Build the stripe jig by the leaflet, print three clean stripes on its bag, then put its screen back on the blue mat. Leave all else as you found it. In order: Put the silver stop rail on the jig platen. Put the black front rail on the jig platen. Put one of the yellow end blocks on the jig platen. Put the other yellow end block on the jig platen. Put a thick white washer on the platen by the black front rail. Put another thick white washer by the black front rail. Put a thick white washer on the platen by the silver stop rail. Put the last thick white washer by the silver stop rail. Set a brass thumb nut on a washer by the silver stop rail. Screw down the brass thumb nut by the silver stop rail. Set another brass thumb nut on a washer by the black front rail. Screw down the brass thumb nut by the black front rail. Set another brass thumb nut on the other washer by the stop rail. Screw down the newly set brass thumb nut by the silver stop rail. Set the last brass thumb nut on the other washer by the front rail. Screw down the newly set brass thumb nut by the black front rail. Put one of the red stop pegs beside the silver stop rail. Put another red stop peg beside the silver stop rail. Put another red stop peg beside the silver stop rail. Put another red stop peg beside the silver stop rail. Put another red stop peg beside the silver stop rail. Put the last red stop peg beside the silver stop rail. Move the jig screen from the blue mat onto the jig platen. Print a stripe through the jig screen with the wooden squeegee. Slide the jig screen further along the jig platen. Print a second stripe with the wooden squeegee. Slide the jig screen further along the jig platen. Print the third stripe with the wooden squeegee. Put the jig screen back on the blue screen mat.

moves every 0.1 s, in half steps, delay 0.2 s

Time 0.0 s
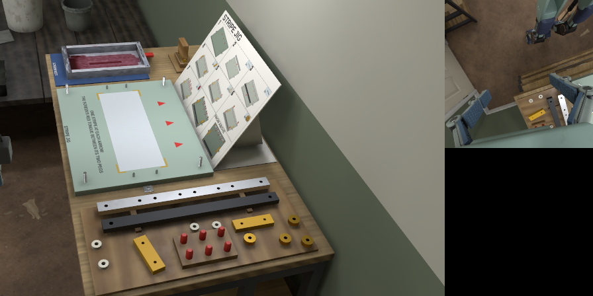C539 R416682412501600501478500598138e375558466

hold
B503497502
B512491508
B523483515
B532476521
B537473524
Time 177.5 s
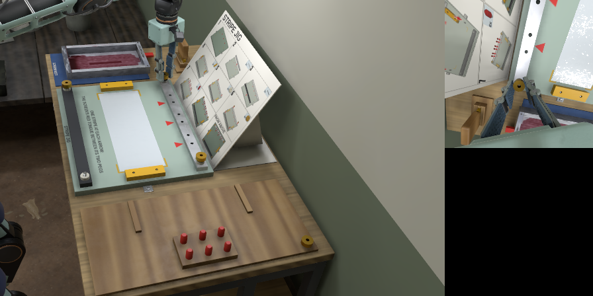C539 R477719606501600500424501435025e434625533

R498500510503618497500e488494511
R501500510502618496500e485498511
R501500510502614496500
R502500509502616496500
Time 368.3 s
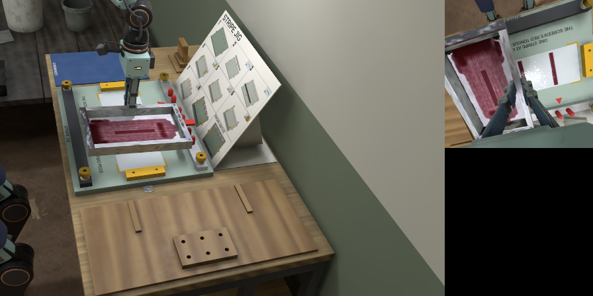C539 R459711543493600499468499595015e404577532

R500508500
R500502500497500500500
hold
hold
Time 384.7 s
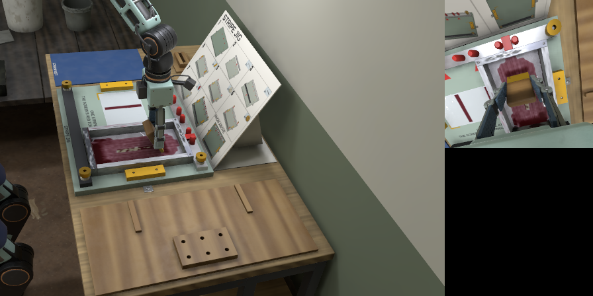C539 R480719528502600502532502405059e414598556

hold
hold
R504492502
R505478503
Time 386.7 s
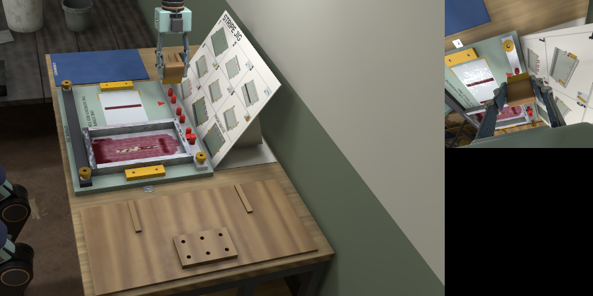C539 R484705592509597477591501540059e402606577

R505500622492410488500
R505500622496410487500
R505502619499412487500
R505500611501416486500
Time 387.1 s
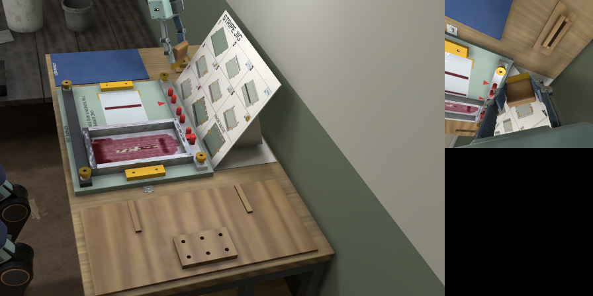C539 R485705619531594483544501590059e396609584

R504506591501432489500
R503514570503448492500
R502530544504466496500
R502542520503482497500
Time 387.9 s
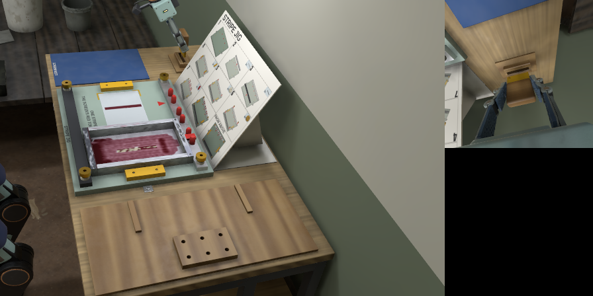C539 R486714649544589514468501595059e398613585

hold
hold
hold
R500500500
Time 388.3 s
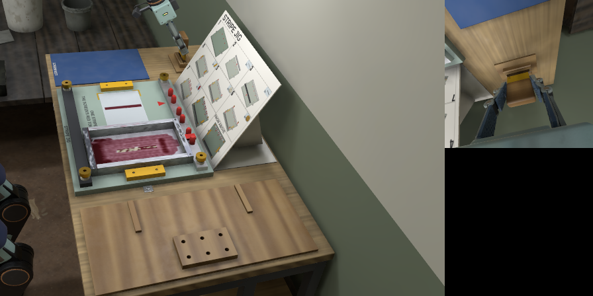C539 R486715649544589515468500595059e398614585

R499504501500500503500
R499506501
R500508500
R500508500
R500506500
R500504500
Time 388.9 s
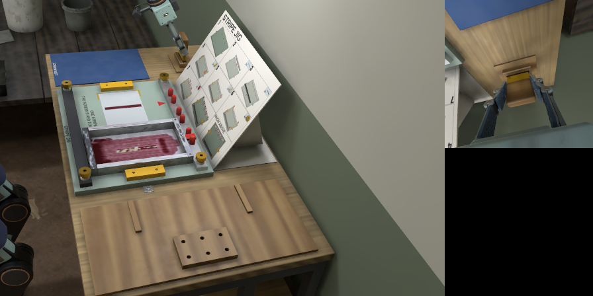C539 R486716649543589515468500595059e399615585

R499504499
R499506499
R499510499
R500514500
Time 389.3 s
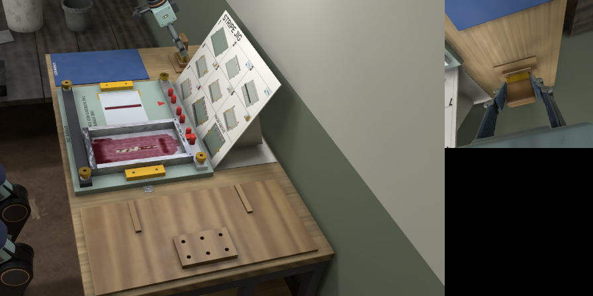C539 R486718649543589515468500595059e399616585

R499518499
R499518499500500503500
R497512500
R497510500
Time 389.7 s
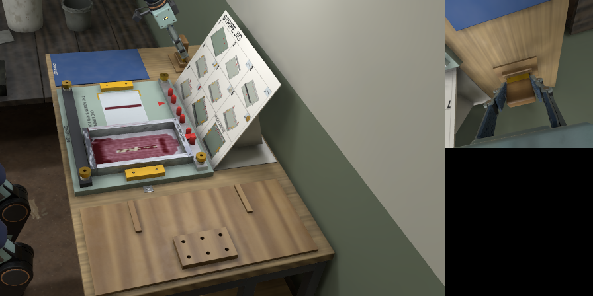C539 R486720649543589515468500595059e399617586

R497510500
hold
hold
R499502499499500501517
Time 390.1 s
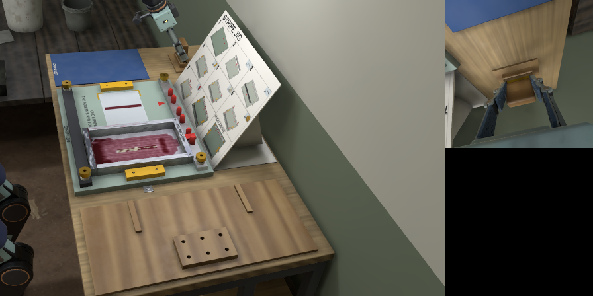C539 R486722649543589515468500595059e400618586

hold
hold
R500498500
R500496500
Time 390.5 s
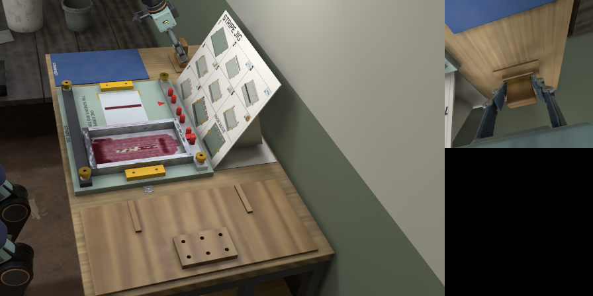C539 R486722649543589514468500595068e400619586

R500486500
R500470500
R500442500
R500424497
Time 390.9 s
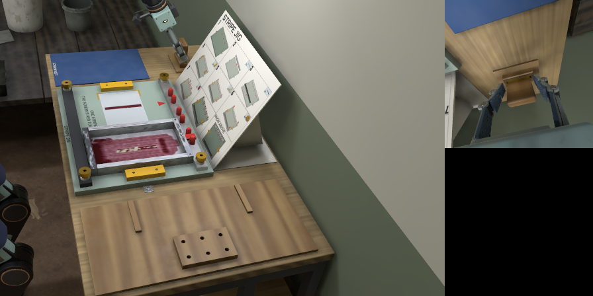C539 R486721649543589514468500595076e400618586

R497426484500500503500
R492444464498500504460e487448477
R486468437498502507460
R479488417497500511460
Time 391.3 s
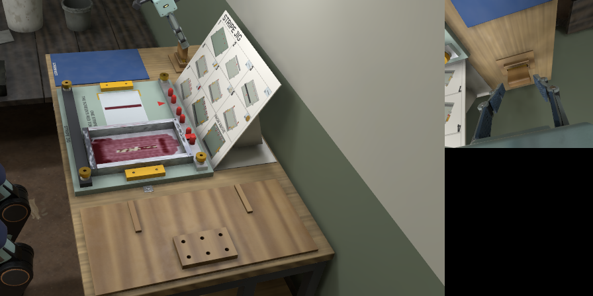C539 R486707648542590515468500595076e398609582

R475500394494500514460
R473504380495500515471
R468506378495500515500
R470506374493500517500
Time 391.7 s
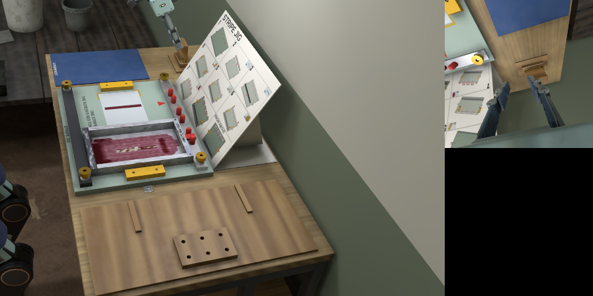C539 R482703630536593512468500595043e397596573

R469506375493500517500
R470506377493500517500
R470506377493500517500
R473504377493500517500
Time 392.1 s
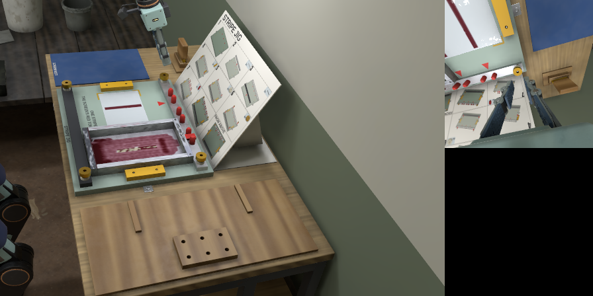C539 R475704603526596509468499595028e398584558

R471504375493502517500
R470504377493502517500
R470506377493500517500
R471506378493500517500
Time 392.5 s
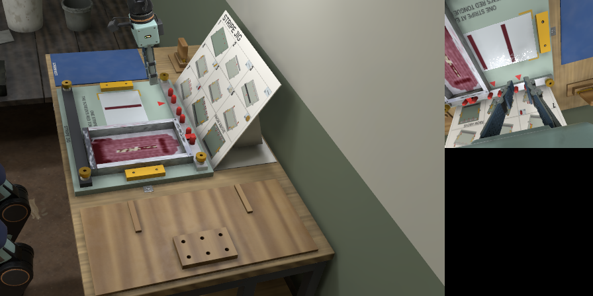C539 R469705576514599506468499595028e399578545

R476510395494500514500
R479518414495500510500
R485532441495500507500
R491544465497500505500
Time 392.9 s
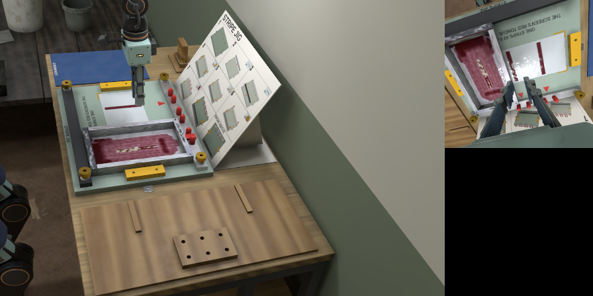C539 R463706550503600502468499595028e400575534

R498540486
R499528496
R500514500
hold
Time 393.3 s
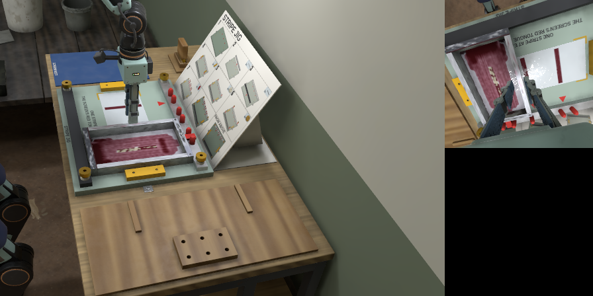C539 R460714541499600500468499595028e405578532

hold
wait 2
R500502500
R500506500
R501510501
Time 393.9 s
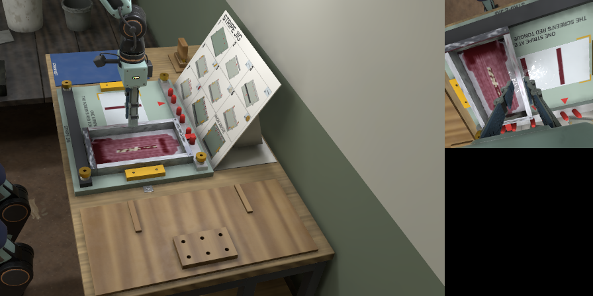C539 R460716541500600500468500595028e406579532

R501512501
R501512501
R500512500501500499500
R500512500
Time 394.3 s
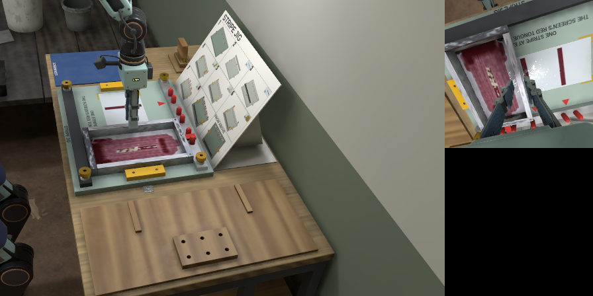C539 R460718542500600500468500595028e407580532

R500512500
R500512500
R500510500
R500510500
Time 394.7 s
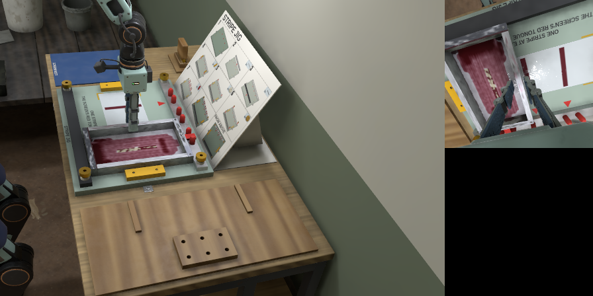C539 R461721541500600501468499595028e408581532

R499510501
R499512501
hold
R500504500
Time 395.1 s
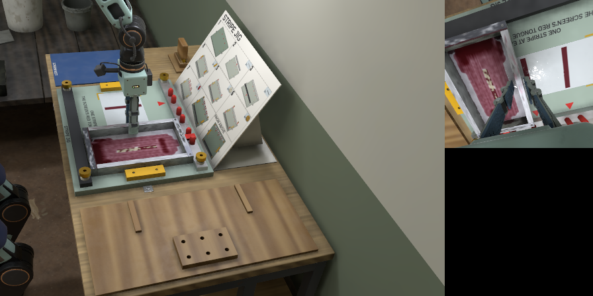C539 R461723541500600501468499595028e410582533

R500502500500500500472
hold
hold
hold
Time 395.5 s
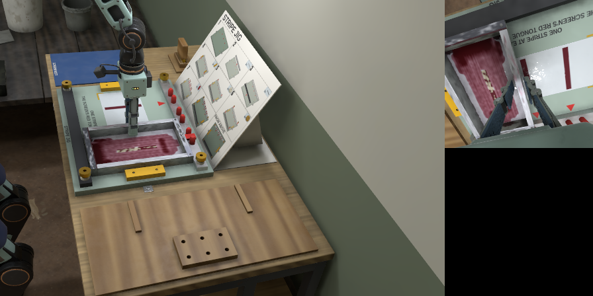C539 R460724542500600501468499595028e411583533

hold
hold
hold
hold
hold
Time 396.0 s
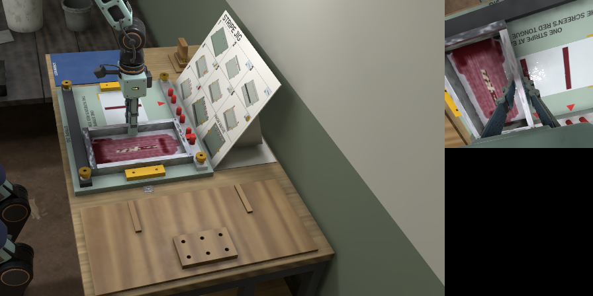C539 R460724542500600501468499595017e411583533

hold
hold
hold
R501486499
R500472500
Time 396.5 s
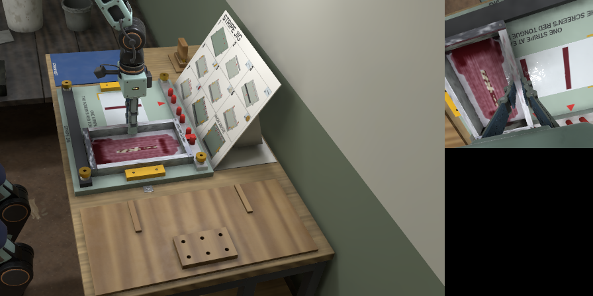C539 R460724542500600501468499595015e411583533

R501454501
R498446507
R490452522
R481472541
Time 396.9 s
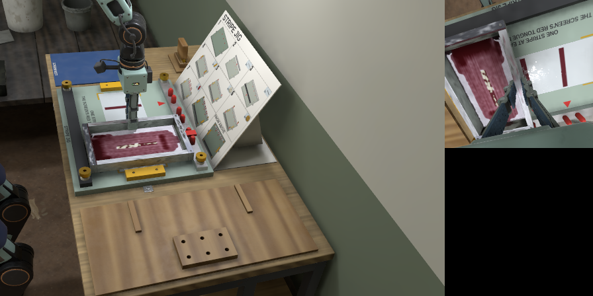C539 R461719542500600501468499595015e408580532

R474488564
R467496580
R464498586
R463500587
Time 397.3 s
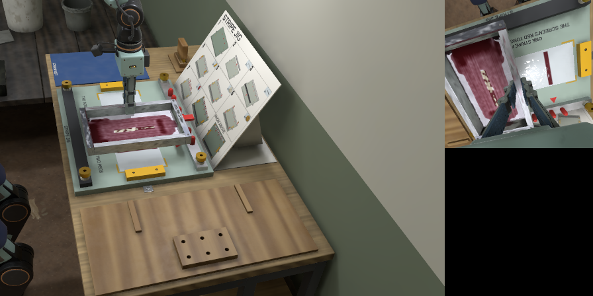C539 R457712550500600501468499595015e401576535

R464498589
R465498587
R463498587
R461500589
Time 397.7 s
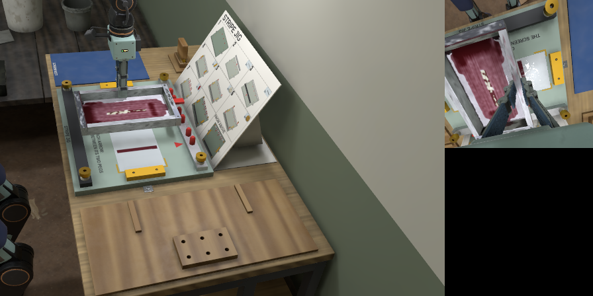C539 R449712570500600501468499595015e397576544

R462498590
R464498589
R465498587
R464500586e476516548
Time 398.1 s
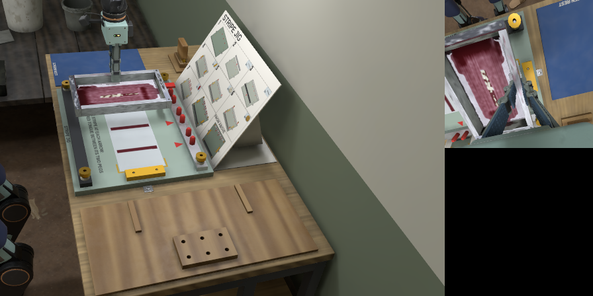C539 R440712589499600500468499595015e393578553

R462498590
R463498587499498499500
R464498589
R461500589
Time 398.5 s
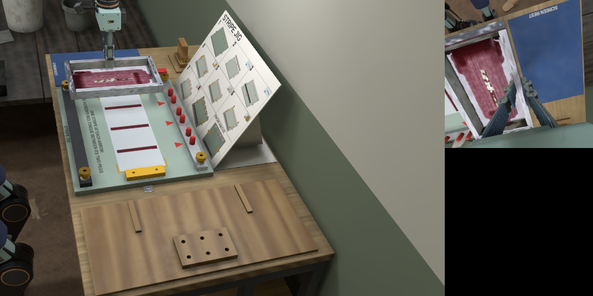C539 R432712608499600500468499595015e388581563

R462498590
R464498586
R463498587
R464502583500500500500
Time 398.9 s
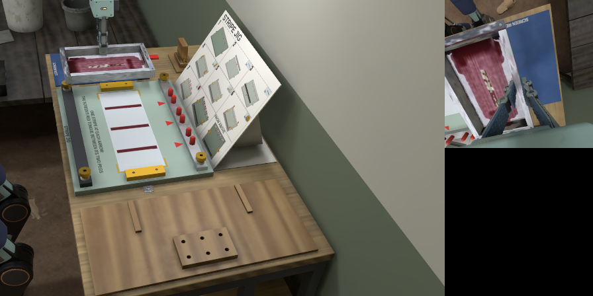C539 R424712628500600500467500595015e384587573

R471512572
R479526554
R487542530
R494550514
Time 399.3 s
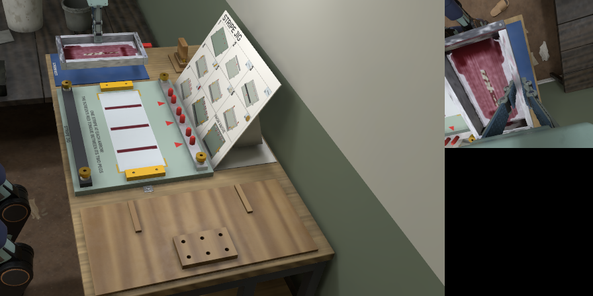C539 R416713645499600500467500595015e381595582

R498542504
R500526500
R500510497
hold
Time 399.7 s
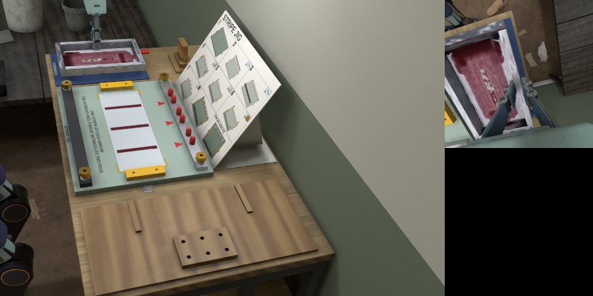C539 R415723650499600500467499595015e382602587

R500498500
hold
hold
hold
hold
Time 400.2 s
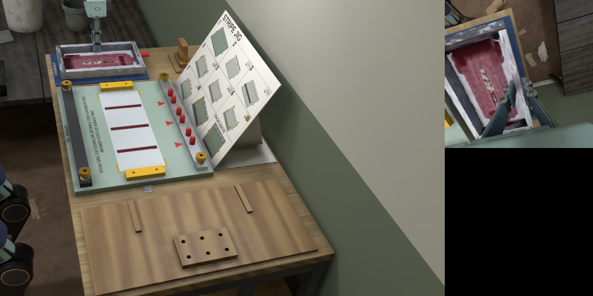C539 R415725650499600500467499595015e382603587

R500502500
R500504500
R500506500
R500506500
R500508500
R501508501
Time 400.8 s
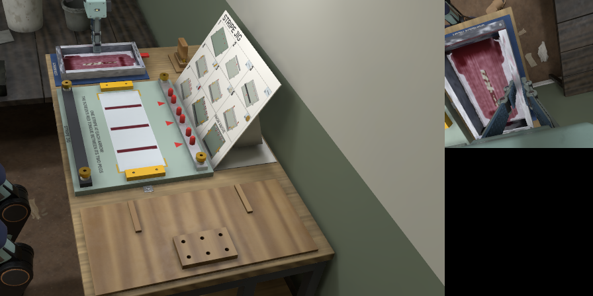C539 R415726650499600500467499595015e382603588

R500506500
R500504500
hold
hold
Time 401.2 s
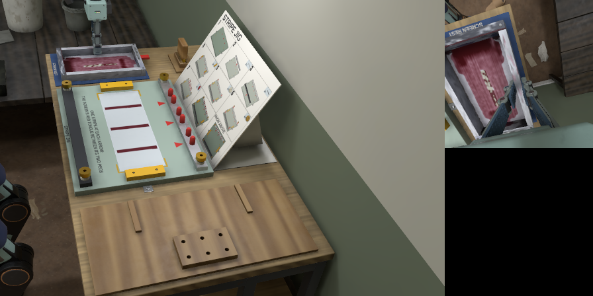C539 R415727650499600500467500595015e383605588

R500498500
hold
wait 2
R500500500500500500513
hold
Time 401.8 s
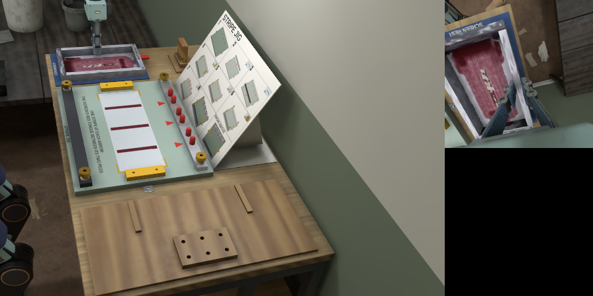C539 R415728650499600500467500595015e383605588

hold
hold
R500498500
R499490499
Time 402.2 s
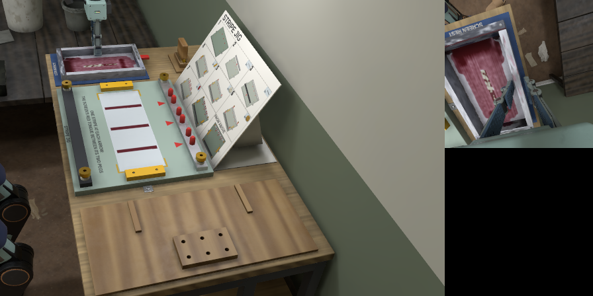C539 R415727650500600500467500595028e383605588

R499474499
R500454500
R494432500
R482418495
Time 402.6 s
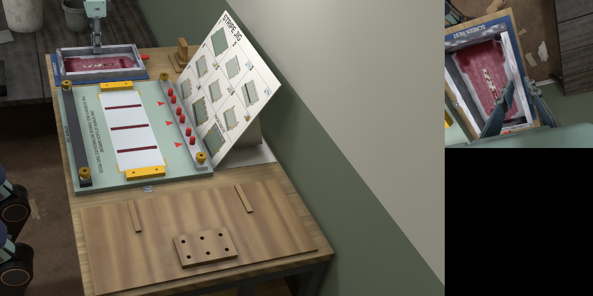C539 R415724650499600500467500595028e382603588

R469410490500502500540
R457420485500502500540
R451436485499500501540
R455450486499500501540
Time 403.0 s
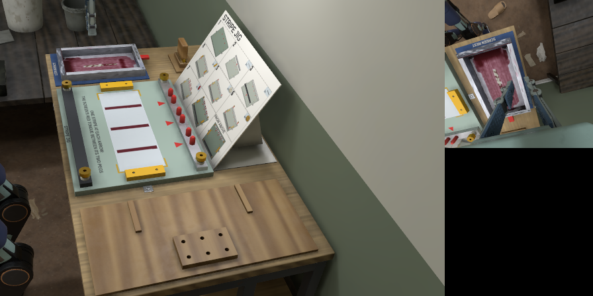C539 R410706649500600501468499595029e378593582

R465464488499500501540
R479478492499500501531
R489488497
R494494500
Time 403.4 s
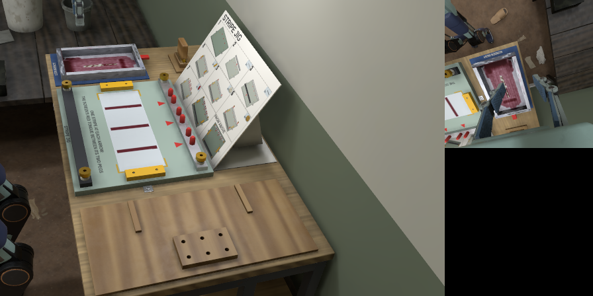C539 R401696646499600501468499595080e372584575

hold
hold
hold
hold
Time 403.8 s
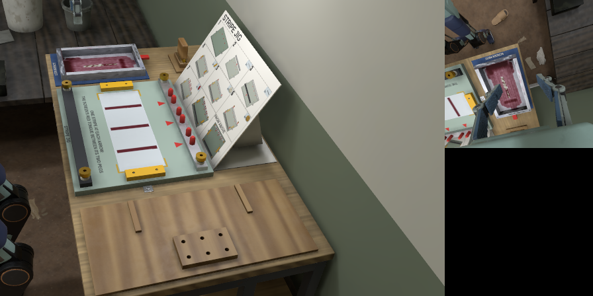C539 R400695645499600500468499595090e371583574

hold
hold
hold
hold
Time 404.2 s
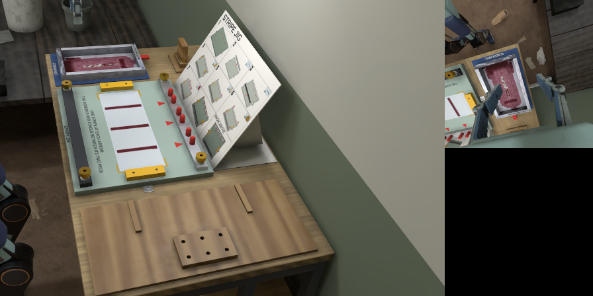C539 R400695645499600500468500595090e371583575

hold
hold
hold
hold
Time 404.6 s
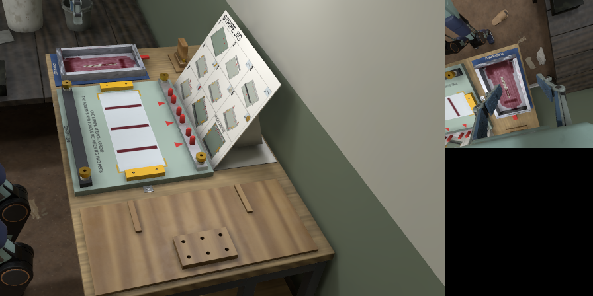C539 R400695645499600500468500595090e371583575

done
